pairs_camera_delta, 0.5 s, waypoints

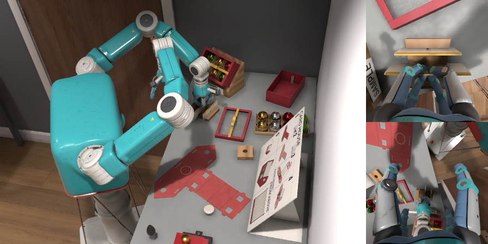R -51 -116 1658, 9 71 70, -22 -67 71, 126, tips 0 -73 123, 72 0 123, 0 72 123, -72 0 123. L 91 -81 1921, 10 71 70, 12 69 -71, 4, tips 0 9 123, 9 0 123, 0 -8 124, -8 0 124. Base. Camera 1341, -9 -71 -70

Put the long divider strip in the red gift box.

R: position x=+0 y=+0 z=-1 | L: position x=-1 y=-5 z=-5 rotation rx=+0.0 ry=+0.4 rz=+0.3 grip=-4 thumb thumb_x=+0 thumb_y=-28 thumb_z=-21 index index_x=-36 index_y=+0 index_z=-34 middle middle_x=+0 middle_y=+37 middle_z=-36 ring ring_x=+37 ring_y=+0 ring_z=-36 | base forward=+0 left=+0 turn_left=+0.0
